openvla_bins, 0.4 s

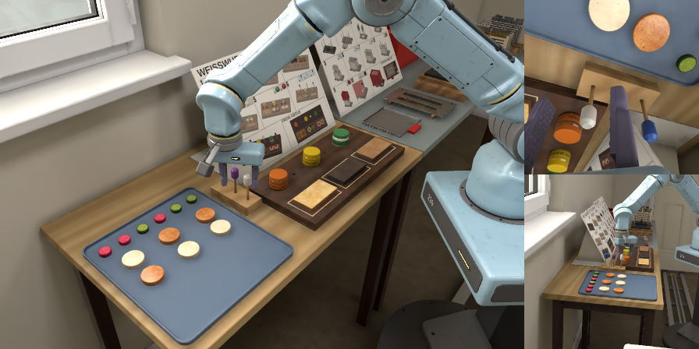R -74 11 925, -1 82 58, -99 -9 11, 54. Camera 647, 0 -82 -57

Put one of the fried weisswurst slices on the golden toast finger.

80 159 146 128 125 125 190
